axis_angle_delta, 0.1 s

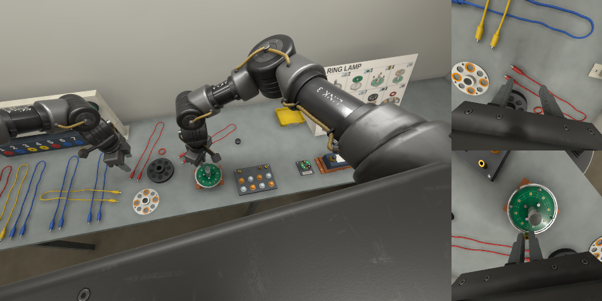R 466 -13 872, 0 0 -100, -74 67 0, 10. L 539 269 872, 0 -1 -100, 100 -7 0, 53. Base. Head -15 60. Camera 115 -17 1543, 48 -13 -87, -26 -97 0

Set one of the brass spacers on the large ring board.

right position: 0.0 0.0 -1.1; rotation: 0.33 0.56 -0.76 0.1; gripper: 0.7
left position: 0.0 0.0 0.0; rotation: 0.29 0.95 0.10 0.1
base: 0.0 0.0 0.0
